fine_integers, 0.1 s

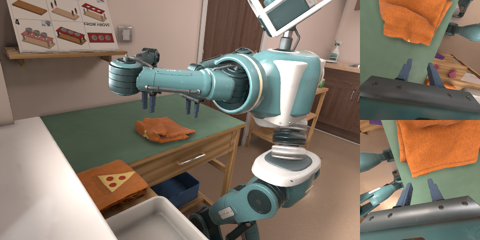R 390 52 100, 0 0 -100, 100 4 0, 40. L 400 297 171, 0 1 -100, -100 -4 0, 40. Base. Camera -373 796 516, 69 -61 -39, -64 -77 7
39046,5237,9996,21713,22698,-40,4011,39966,29746,17118,-22559,21724,104,3958,0,0,0

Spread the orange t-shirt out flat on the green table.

38917,5415,9796,21785,22659,-10,4011,39922,29939,17082,-22540,21748,195,3958,-3,3,1
